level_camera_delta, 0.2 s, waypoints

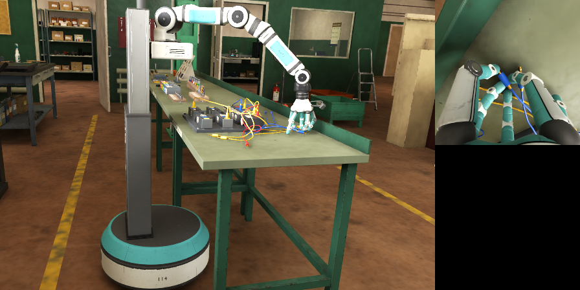R 425 382 1746, 8 100 1, -99 8 -10, 93, tips 0 -36 147, 14 -4 147, 60 83 140, -14 20 147, -12 -3 147. Base. Camera 1259, 1 26 96, 100 -4 0

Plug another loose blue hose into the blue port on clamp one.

R500498500500500501502t500497496i496500498m499499501r500500499l505500498 B500500500
